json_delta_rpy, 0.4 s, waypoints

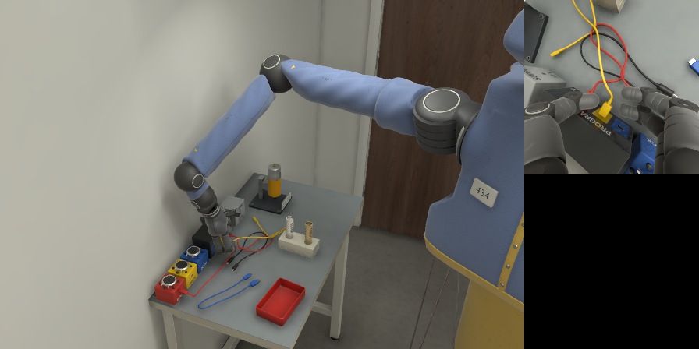R 367 -787 50, -39 -8 -92, 56 77 -30, 31, tips 0 -30 159, 15 23 160, -15 23 160. Base. Camera 1133 431 1243, -50 -67 -54, -79 61 -2

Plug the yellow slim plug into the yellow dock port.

{"arm": {"position": {"x": -2.7, "y": 17.2, "z": 25.1}, "rotation": {"roll": 0.1, "pitch": 0.1, "yaw": 0.1}, "grip": 0.17, "thumb": {"thumb_x": 0.0, "thumb_y": 6.1, "thumb_z": -0.3}, "index": {"index_x": 0.0, "index_y": -0.4, "index_z": -0.4}, "middle": {"middle_x": 0.0, "middle_y": 0.3, "middle_z": -0.2}}, "base": {"forward": -0.1, "left": 0.1, "turn_left": 0.0}}
